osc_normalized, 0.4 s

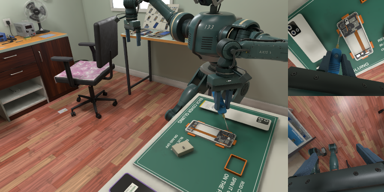R 398 -252 193, 0 0 -100, 0 -100 0, 110. L 409 404 83, 4 9 -100, 92 -40 0, 29. Base. Camera 967 781 492, -45 -75 -49, -84 54 -5

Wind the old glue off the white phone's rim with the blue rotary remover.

[0.000, 0.000, 0.000, 0.000, 0.000, 0.000, -1.00, 0.000, 0.000, 0.000, 0.000, 0.000, 0.000, 1.00, 0.000, 0.000, 0.000]
